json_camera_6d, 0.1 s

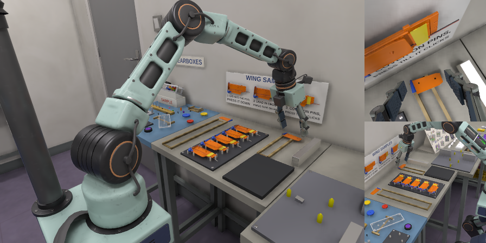R 420 22 867, 37 79 49, 45 31 -84, 80. Base. Camera 423, -7 -92 -38
{"arm": {"position": [0.420, 0.022, 0.867], "rotation": [0.808, -0.537, 0.242, 0.454, 0.306, -0.837], "gripper": 0.080}, "base": [0.000, 0.000, 0.000]}

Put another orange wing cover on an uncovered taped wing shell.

{"arm": {"position": [0.423, 0.033, 0.874], "rotation": [0.806, -0.543, 0.237, 0.454, 0.309, -0.836], "gripper": 0.080}, "base": [0.000, 0.000, 0.000]}
